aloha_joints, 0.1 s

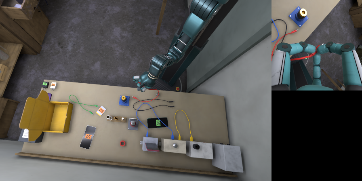R joints 8 2 133 8 -102 115, 425 -101 244, 20 -51 -84, -65 -71 28, 9, tips 0 -13 136, 9 5 135, -13 7 136. Torso joints 820. Base. Camera 688 71 1072, -24 -17 -95, -61 80 1
[0.131, 0.039, 2.328, 0.145, -1.773, 2.006, 0.06, 0.000, -0.013, 0.136, 0.009, 0.005, 0.135, -0.013, 0.007, 0.136, 0.820, 0.000, 0.000, 0.000]

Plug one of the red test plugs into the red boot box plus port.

[0.040, 0.064, 2.343, 0.007, -1.781, 2.017, 0.00, 0.000, -0.009, 0.134, 0.009, 0.004, 0.135, -0.007, 0.002, 0.132, 0.820, 0.000, 0.000, 0.000]
